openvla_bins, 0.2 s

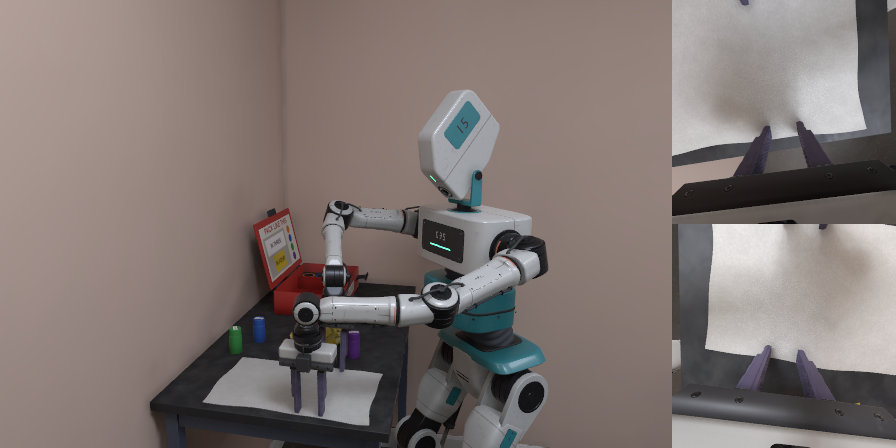R -11 401 1381, -2 99 12, -97 -5 23, 47. L -63 441 1170, 1 97 25, 97 5 -23, 47. Base. Camera 669, 0 -98 -19

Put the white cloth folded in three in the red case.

128 128 128 128 128 128 94 128 128 128 128 128 128 94 128 128 128
